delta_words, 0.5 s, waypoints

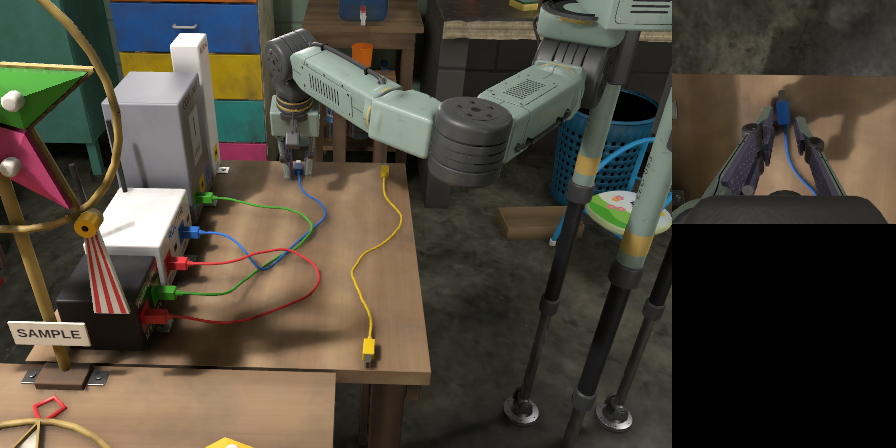R -70 562 1050, 0 96 26, 100 1 -2, 24. Base. Camera 1387, 0 55 83, 100 0 0

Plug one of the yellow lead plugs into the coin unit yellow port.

R right 1 up 17 cw 1 tipright 1 close 1 B500500500
